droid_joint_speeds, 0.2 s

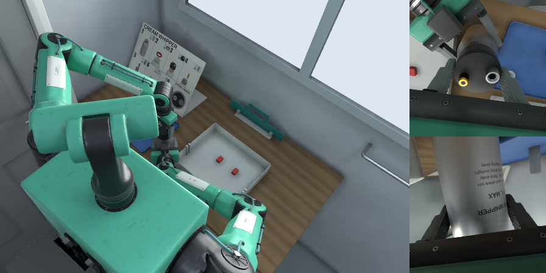R joints 46 -5 -104 75 -34 -46 97, 501 291 108, 69 66 -30, -69 72 -1, 79. L joints 85 56 -111 113 76 -68 57, 498 288 196, 0 0 -100, 5 100 0, 67. Torso joints 817. Base. Camera -99 -277 1270, 51 31 -80, 60 -79 7

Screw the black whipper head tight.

[0.00, 0.00, 0.00, 0.00, 0.00, 0.00, 0.00, 0.37, 0.06, -0.03, -0.07, -0.04, 0.07, 0.03, -2.19, 0.49, 0.001, 0.000, 0.000, 0.00]
